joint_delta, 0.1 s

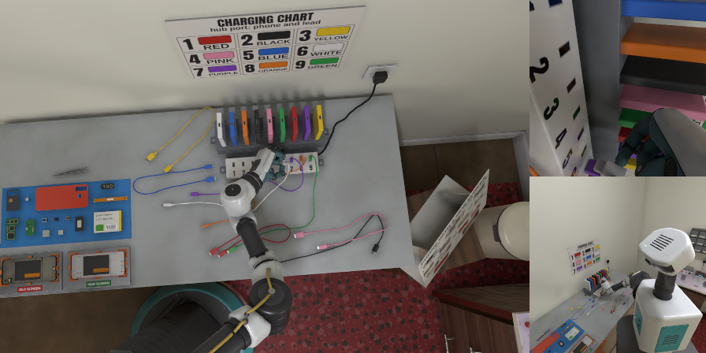R joints -29 57 73 -14 -59 56, 185 -762 893, -51 -65 -57, 76 -65 7, 5, tips 19 32 108, 18 58 107, 6 45 62, -10 43 56, -22 42 51. Torso joints 430. Base. Camera 48 -548 2091, 12 -11 -99, -72 -70 -1

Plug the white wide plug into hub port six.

R509498494507506481495t500510496i502492495m500499501r500500500l500500500 B500500500
